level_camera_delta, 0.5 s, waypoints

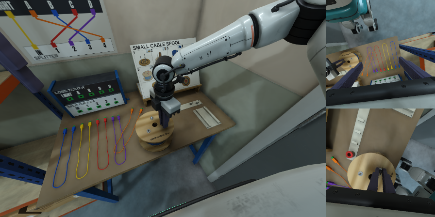R 3 404 295, 0 100 0, 58 0 -82, 13. L -307 114 154, 0 100 0, -96 0 -28, 128. Base. Camera 518, 0 72 70, 100 0 0

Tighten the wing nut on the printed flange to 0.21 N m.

R500500500500476500521 L500500500 B499500500
